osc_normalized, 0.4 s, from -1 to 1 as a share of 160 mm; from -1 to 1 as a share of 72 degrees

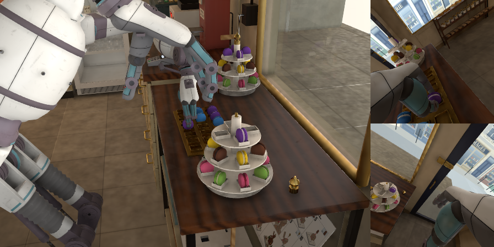R 504 -547 1302, -1 0 -100, 100 1 -1, 119, tips 21 -14 152, 30 130 154, 6 130 155. L 546 77 908, 0 0 -100, -15 99 0, 7, tips 21 -38 153, 24 -78 155, 9 -54 87. Base. Camera 532 -1166 1563, 0 88 -47, 100 -2 -4

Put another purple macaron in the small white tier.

[0.000, 0.000, 0.000, 0.000, 0.000, 0.000, -1.00, 0.000, 0.000, 0.000, 0.000, 0.000, 0.000, 0.000, 0.000, 0.000, 0.062, -0.298, 0.370, 0.003, -0.043, 0.012, 1.00, 0.000, 0.000, 0.000, 0.000, 0.000, 0.000, 0.000, -0.002, -0.014, 0.000, 0.000, 0.000]
